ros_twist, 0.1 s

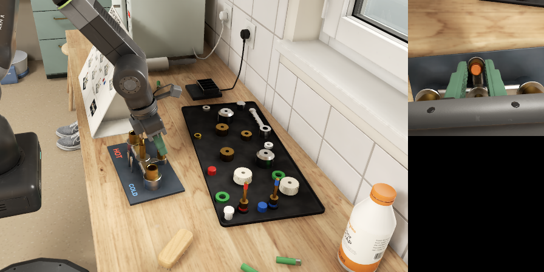R 484 -97 62, 29 3 -96, 9 -100 0, 24. Base. Camera 299 -918 670, 29 78 -56, 95 -32 4

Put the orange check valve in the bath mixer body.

twist: {linear: {x: 0.000, y: 0.000, z: 0.000}, angular: {x: 0.00, y: 0.00, z: 0.00}}
gripper: {position: 0.024}
cmd_vel: {linear: {x: 0.000, y: 0.000}, angular: {z: 0.00}}
